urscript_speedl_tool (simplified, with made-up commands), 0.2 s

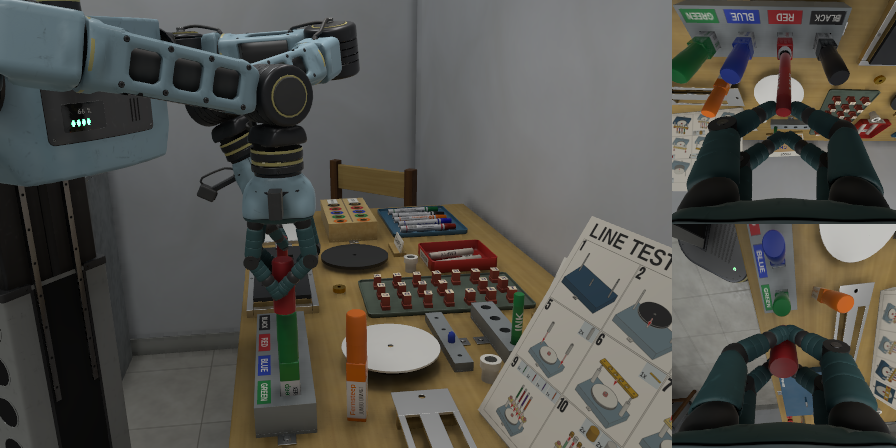R -69 273 671, 0 100 0, 100 0 0, 0, tips 19 -1 128, 19 7 131, -19 0 127, -19 -6 132. L -71 266 842, 43 90 5, -11 0 99, 9, tips 19 12 130, 19 -13 130, -19 -4 127, -19 6 128. Base. Camera 487, -1 29 96, 100 2 0

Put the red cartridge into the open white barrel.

right: speedl(in_tool([0.000, 0.000, 0.000, 0.00, 0.00, 0.00]), a=5)
right: rq_move(255)
right: set_thumb([0.000, 0.000, 0.000])
right: set_index([0.000, 0.000, 0.000])
right: set_middle([0.000, 0.000, 0.000])
right: set_ring([0.000, 0.000, 0.000])
left: speedl(in_tool([0.011, 0.001, 0.025, 0.00, 0.00, 0.00]), a=5)
left: rq_move(255)
left: set_thumb([0.000, 0.000, 0.000])
left: set_index([0.000, 0.000, 0.000])
left: set_middle([0.000, 0.000, 0.000])
left: set_ring([0.000, 0.000, 0.000])
set_base([0.000, 0.000, 0.00])
